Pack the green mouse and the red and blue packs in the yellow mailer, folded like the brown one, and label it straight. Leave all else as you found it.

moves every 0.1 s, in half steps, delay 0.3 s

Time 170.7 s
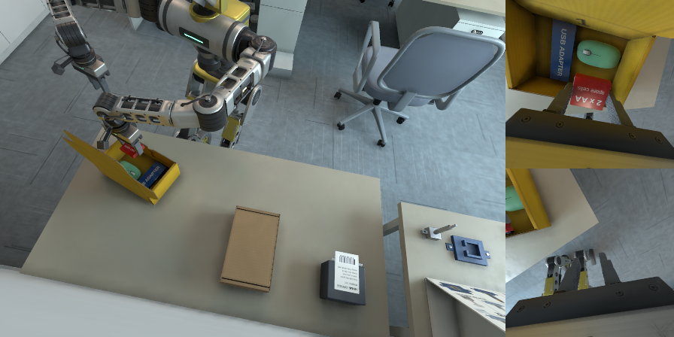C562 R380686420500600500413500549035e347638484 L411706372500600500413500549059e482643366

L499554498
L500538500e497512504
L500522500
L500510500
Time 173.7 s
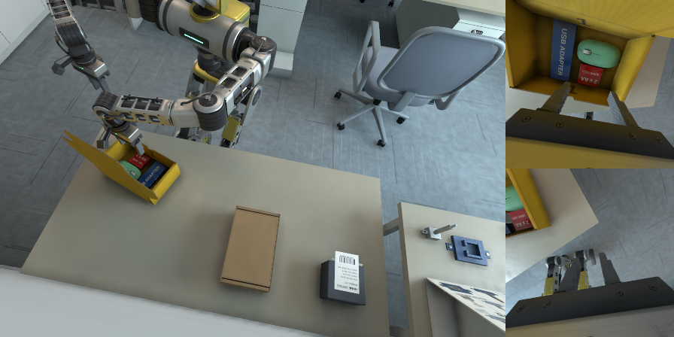C562 R380685420502600500413501550035e347638484 L412703372499600500414499551070e483641366

R500464438510546460500 L565428485496552514500
R499462436508544461500e506498462 L564430478496554514500
R498462435508544461500e507496464 L559438467495554516500
R498464435508546461500e508500468 L553448455495554516500
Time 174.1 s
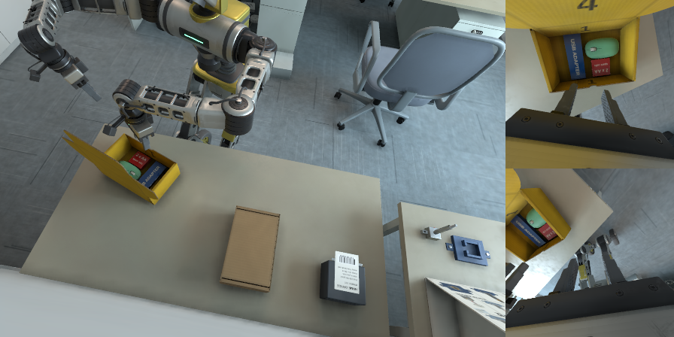C562 R380678406532595503439518577045e348638475 L425687369488599498439494579045e501635359

R498464435508546461500 L544462439494554515500
R497462433510544460500 L536472425494554515500
R496460431510544460500 L527482416494552515500
R496460431509546463500 L520492409494550515500
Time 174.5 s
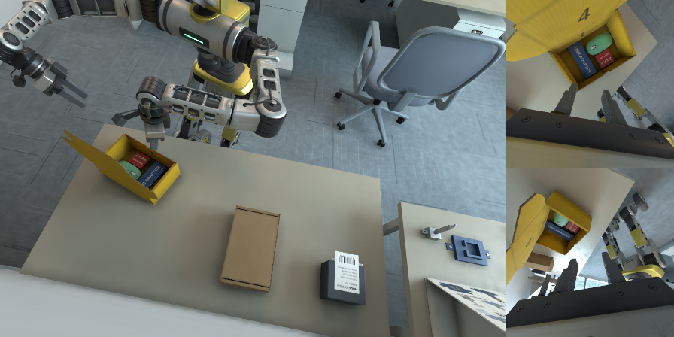C562 R380669392558581493475525594045e350637467 L438674360475597502476492597045e521633358

R494460432509546463500 L516498406494550515500e502512499
R493460430508544461500 L515498404494550515500e485506497
R491462430508544461500 L515500404493548513500
R491464434509542463500e507522484 L515500412493544513500
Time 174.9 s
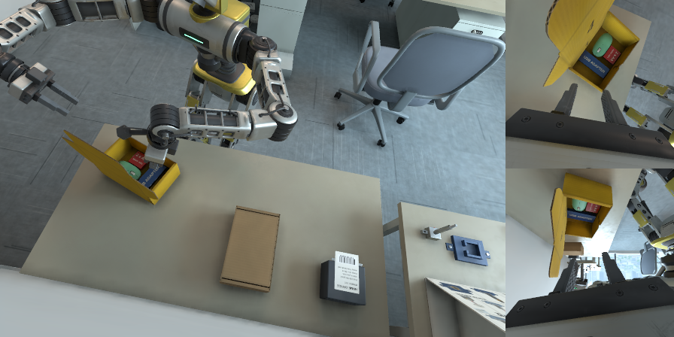C562 R379660377574563476515519597045e352639460 L444671341467594510515495599045e529637358

R494478460505526476500e504516491 L509500447496528509500
R498492488501510493500 L502500483
L499500498497502499500
L498500501
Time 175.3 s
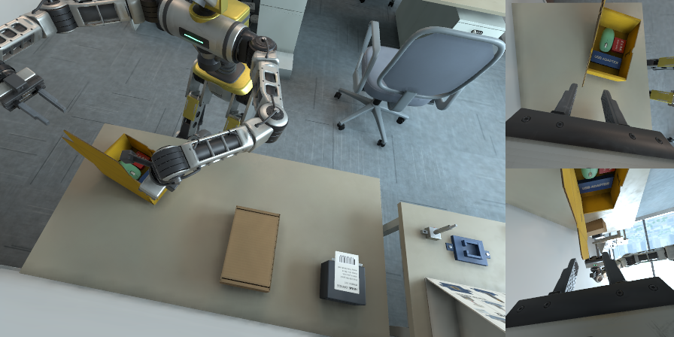C562 R378652362579543456548503588045e354642455 L447671322462590519547502588045e522638357

R500502500
hold
hold
L498500501
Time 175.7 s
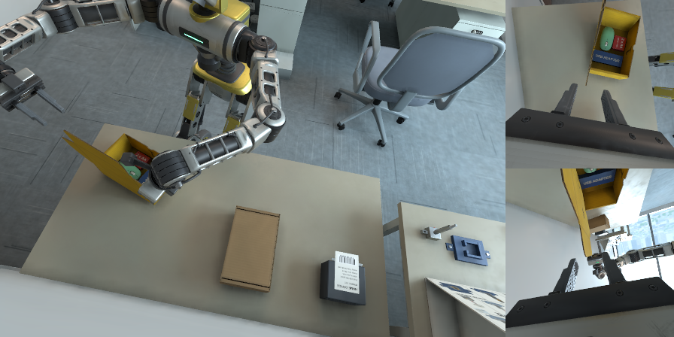C562 R377652362578542454550503587045e354642455 L447670321462591519549503587045e521638357

hold
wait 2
R523512487498500501500 L492522507500494500500
R544522476495500503500 L484544513500488500500
R549526473 L484548513
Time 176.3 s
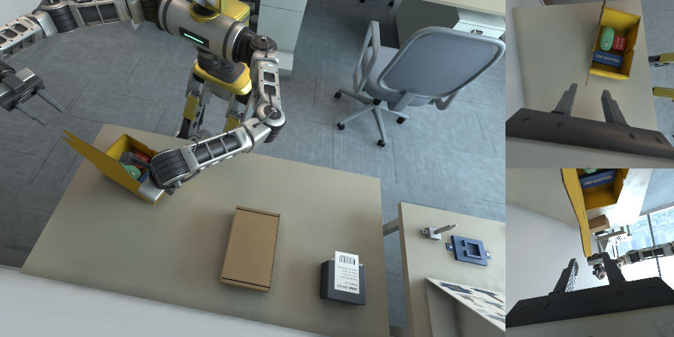C562 R377652362578543454550503587045e353642455 L447670322462591518549503587045e521638357

R544524476 L486538508
R542522477 L485534506
R537522477 L485534506
R523514485 L491522505
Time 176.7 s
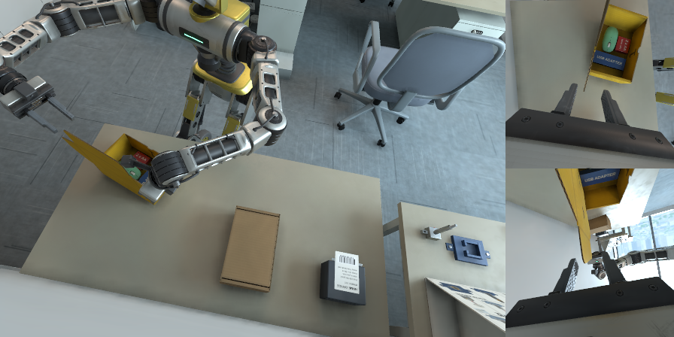C562 R383655359577543453549506587045e354645454 L445677323461591517545503589045e522642357

hold
hold
hold
hold
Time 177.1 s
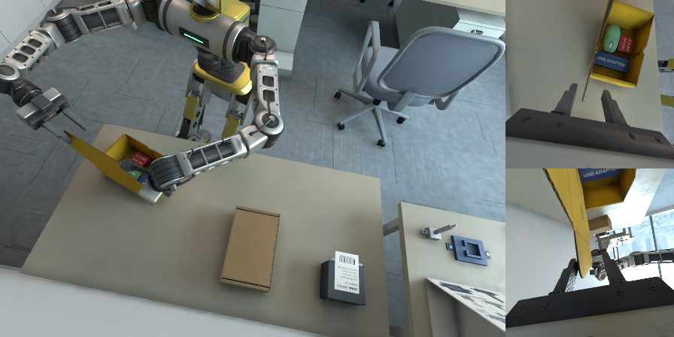C562 R392660353577542453549506587045e356647450 L442684325461591517544503590045e521645357

hold
hold
L501500497
hold
L500500500
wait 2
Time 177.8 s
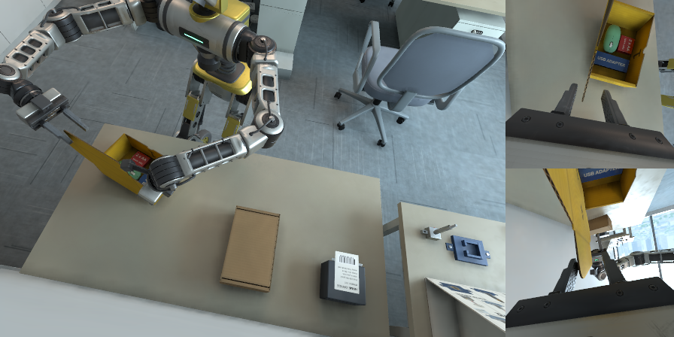C562 R392660353577542453549506587045e356647450 L442684325461591516544503590045e521645357

R500500500500500500460 L500500500502500499460
R500500500500500500460 L500500500502500499460
R500500500500500500472 L500500500501500502460
L500500500501500502484
L500500500500500500500
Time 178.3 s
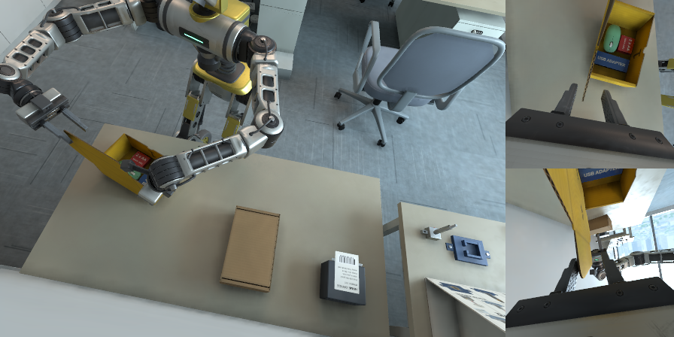C562 R392660353577542453549506587028e356647450 L442684325462591517544502590045e521645357

hold
R504500503495500503500 L500500500500502500500
R506500506484500509500 L499500498500508500500
R506502510476500514500 L498500497502510499500
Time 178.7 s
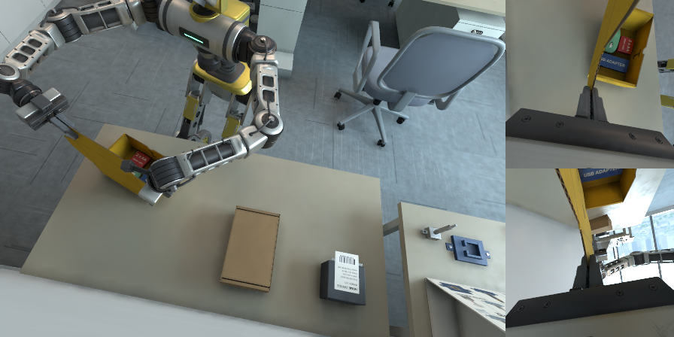C562 R392660353577542453549506587002e356647450 L442684325461590517545502590002e521645357

R506504510470500517500 L497500499502506499500
R507504512469500518500e484504534
R507506512467498518500e486510537
R507506512467498518500e489514534
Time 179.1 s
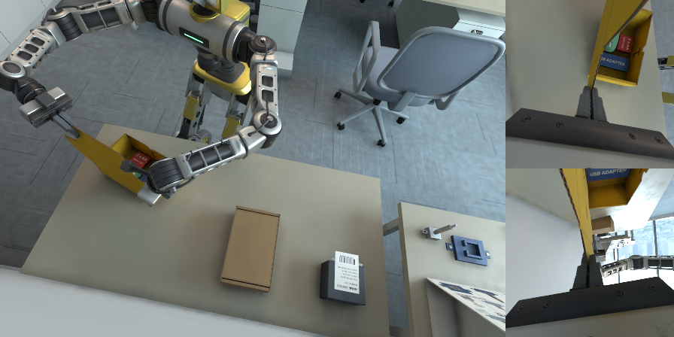C562 R393660354575542450549515586002e354648454 L442684324461590518548503588002e519645357

R506508510467500518500e491518533
R506508510467500518500 Le500492500
R506510510467500518500
R507510508467500518500
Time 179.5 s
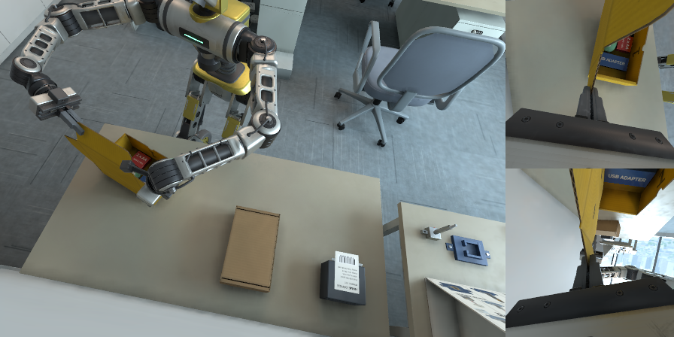C562 R395661357569538439545544578002e351650462 L441684324462591519549503587002e519645357

R507512508468498520500
R507512508468498520500
R504512507467500518500
R506514506467500518500
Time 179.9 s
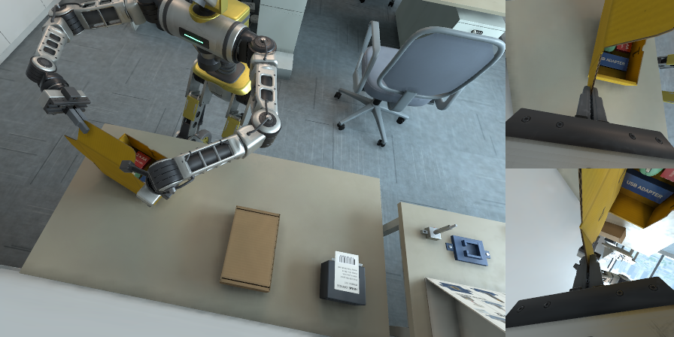C562 R396663360564531430537567564002e350654469 L441684324462591519549503587002e519644357

R505514504467500518500
R505514504468500520500
R505514504470500519500
R504514503469500517500
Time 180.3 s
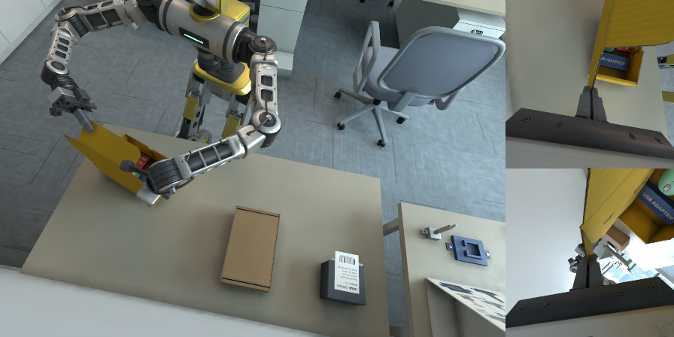C562 R397666361561522424526586545002e350661474 L441684324462591519549503587002e519644357

R503514501467500518500
R503516501468500520500
R503516501468500520500
R502516499467500518500
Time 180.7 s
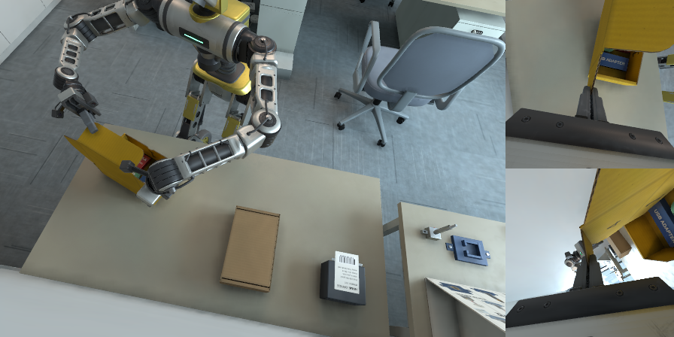C562 R397669363558511420513596523002e352670477 L441684324462591519549503587002e519644357

R503514496467500518500e533552498
R503514496468500520500
R503514496468500520500
R502514495467500518500
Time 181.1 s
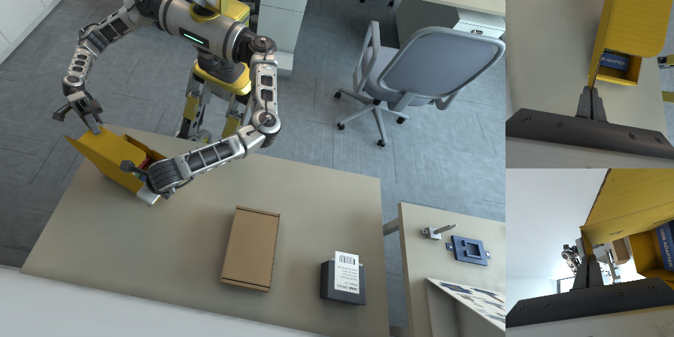C562 R398672363558499418499600498002e358682479 L441684324462591519549503587002e519644357

R501514493467500518500
R501514493468500520500
R501512493468500520500
R500512491468500520500
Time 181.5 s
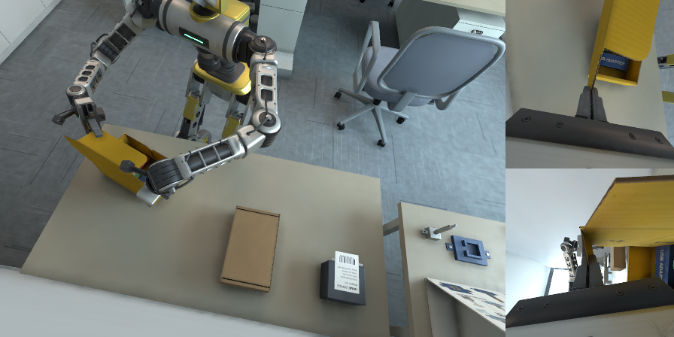C562 R397675363558487420485595474002e367693478 L441684324462591519549503587002e519644357

R500512491468500520500
hold
R506496499507500496500
R506488503524500486500
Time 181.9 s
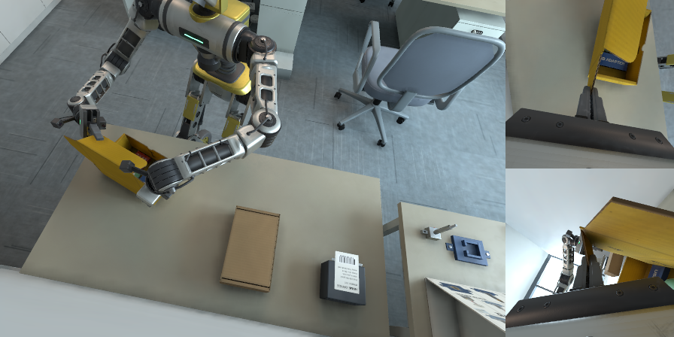C562 R396678361561477424473583452002e376701473 L441684324462591519549503587002e519644357

R507486505530498483500e461474524
R505486504530498483500
R505486504530498483500
R505486504530500483500
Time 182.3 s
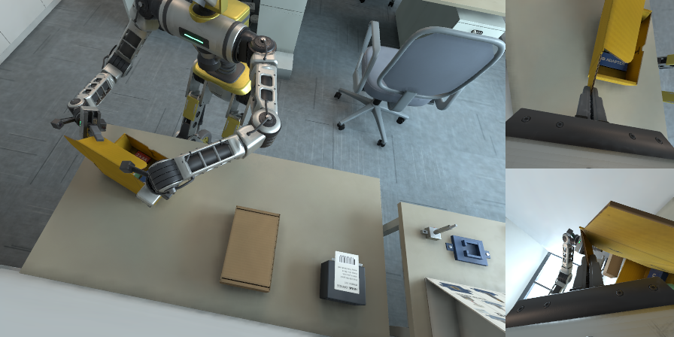C562 R397678361561477424473584453002e376701474 L441684324462590519549502587002e519644357

R504484503530500483500
R503484501530498483500
R503484501530498483500
R503484501530500483500
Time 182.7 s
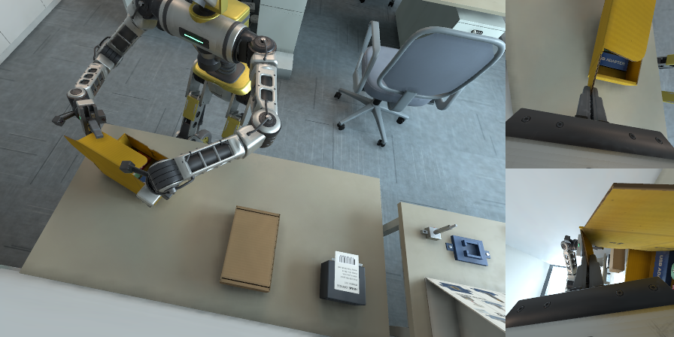C562 R397676362559486420484594471002e367694478 L441684324462590519549502587002e519644357

R502484499530498483500
R501486497530498483500
R501486497530500483500
R501486497530500483500e476442490
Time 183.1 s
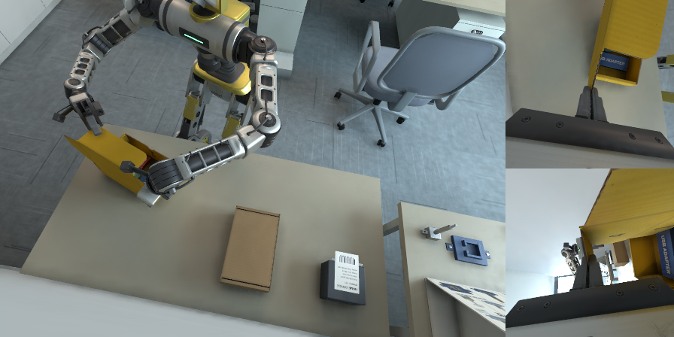C562 R398672363557499418498600497002e359683479 L441684324462590519549502587002e519644357

R500486496530500483500
R500488496523500487500
R499494498510500494500
hold
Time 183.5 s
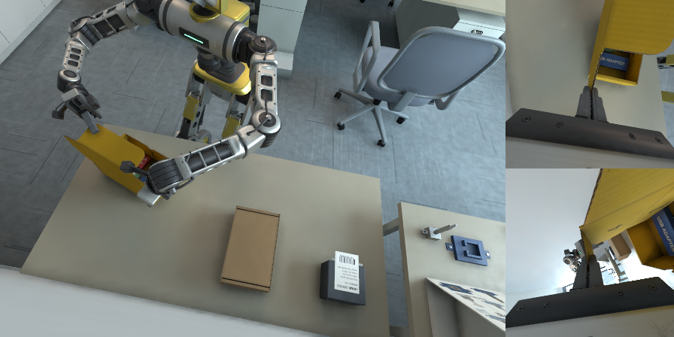C562 R397669363558510419511597520002e353671478 L442684324462591519549502587002e519644357

R502500499
hold
R502500499500500500540
R502500499500500500540
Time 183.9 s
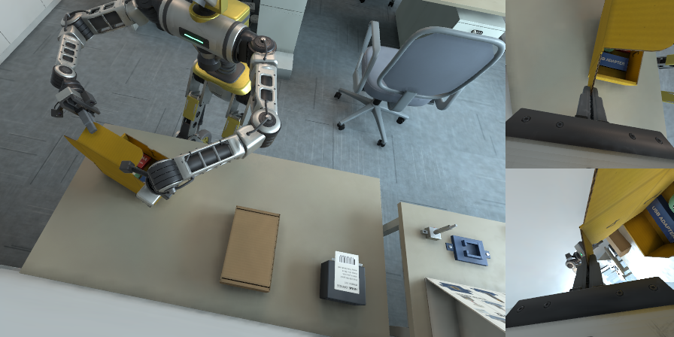C562 R397668362559515421518593531002e351666477 L441684324462591519549502587002e519644357

R502500499500500500522 L500500500
hold
R488498516
R467492544
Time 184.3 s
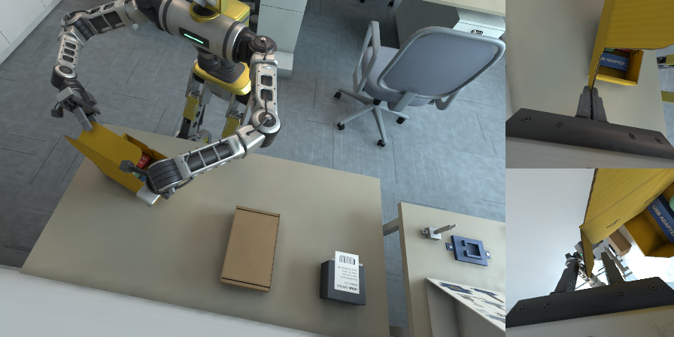C562 R397667362559515421518593531045e351666476 L441684324462591519549502587002e519644357

R455488559497496506500
R455490555493488513500
R465494536489478522500
R477498513485472531500
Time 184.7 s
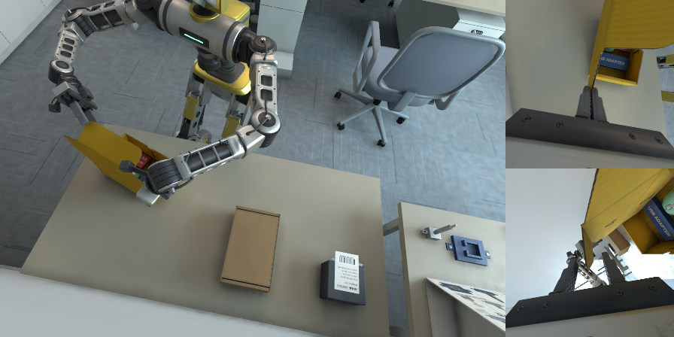C562 R393666368559515421517594531045e351665481 L441684324462591519549502587002e519644357

R486502499485468536500
R488502495484468537500
R488502495484468537500
R486504496485468538500
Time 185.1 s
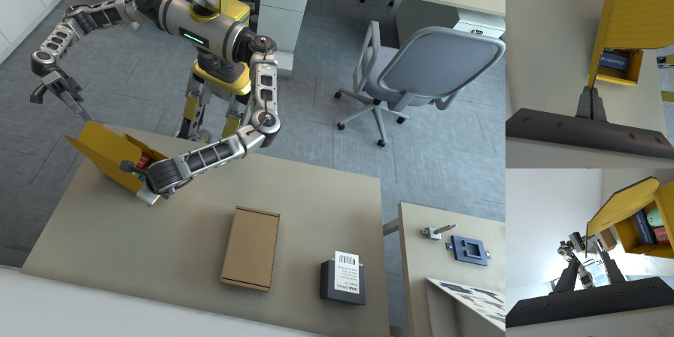C562 R386665375568521430494597523045e350665485 L441684324462591519549502587002e519644357

R485504497485468538500e502480453
R485504497484466537500e502476455
R485504497484466537500
R486506496484468537500
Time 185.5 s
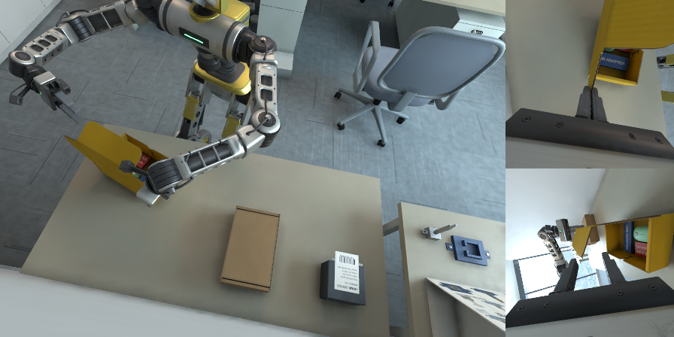C562 R384666374576532443467594508045e351665475 L441684324462591519549502587002e519644357

R484504495484468537500
R482504496484468537500
R481504495482468538500
R481504495483468539500
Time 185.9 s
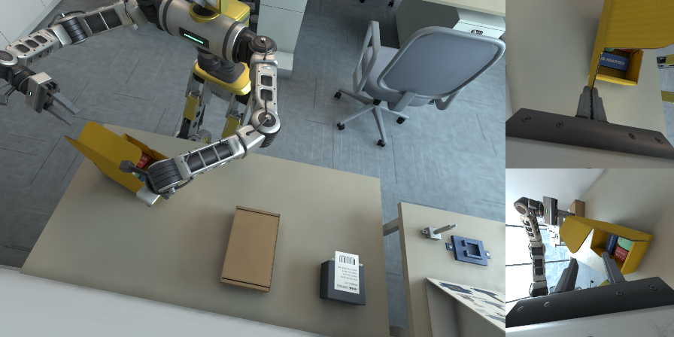C562 R380667373577549459441578482045e352660465 L441684324462591519549502587002e519644357

R481504495485468538500
R481504495484468537500
R480504493484468537500
R480504493484468537500
